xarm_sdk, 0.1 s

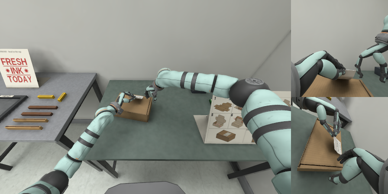R 581 -58 132, -11 -9 -99, 76 64 -14, 47, tips 12 9 104, 18 69 106, 4 69 106. L 580 47 151, 38 -83 -41, -88 -18 -45, 0, tips 12 -34 103, 18 -39 105, 3 -45 105. Base. Head -2 39. Camera 132 -3 597, 71 -3 -71, -4 -100 0
right.set_servo_cartesian([580.8, -58.3, 131.6, -171.9, -0.1, 130.0])
right.set_gripper_position(498)
right.move_thumb(12.4, 9.4, 104.2)
right.move_index(17.8, 69.2, 105.8)
right.move_middle(3.9, 69.4, 105.6)
left.set_servo_cartesian([580.4, 47.1, 151.5, -132.6, -52.6, -118.9])
left.set_gripper_position(0)
left.move_thumb(12.0, -34.2, 103.3)
left.move_index(17.9, -39.4, 104.6)
left.move_middle(3.3, -44.9, 104.6)
base.move(0.0, 0.0, 0.0)
head.move(-2.4, 39.0)

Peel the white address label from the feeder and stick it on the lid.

right.set_servo_cartesian([581.1, -58.2, 131.5, -171.9, -0.1, 130.0])
right.set_gripper_position(501)
right.move_thumb(12.5, 9.1, 104.6)
right.move_index(17.8, 69.4, 105.8)
left.set_servo_cartesian([567.5, 50.8, 128.8, -132.6, -52.6, -119.0])
left.set_gripper_position(5)
left.move_thumb(24.6, -57.7, 91.0)
left.move_index(14.8, -20.0, 93.5)
left.move_middle(3.7, -38.7, 101.4)
base.move(0.0, -0.2, 0.0)
